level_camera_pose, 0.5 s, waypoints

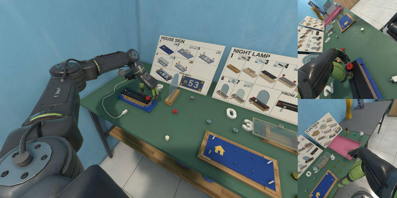R 473 201 -76, -6 65 76, 95 27 -17, 96, tips 15 -12 123, 21 106 124, 4 106 125, -13 107 122, -28 104 102. L -4 458 539, 0 100 1, -87 -1 49, 35, tips 15 -22 124, 24 -72 125, 7 -72 125, -10 -41 64, -22 -40 58. Base. Head 39 41. Camera 1307, 0 66 75, 100 0 0
R618550231494565576595527483096t500500500i500500500m500500500r500500500l500500500 L499614385500600501413499549035t500500500i500500500m500500500r500500500l500500500 B500500500 E500500

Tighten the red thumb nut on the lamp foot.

L499614384500600501407500464035r500500502l501501502
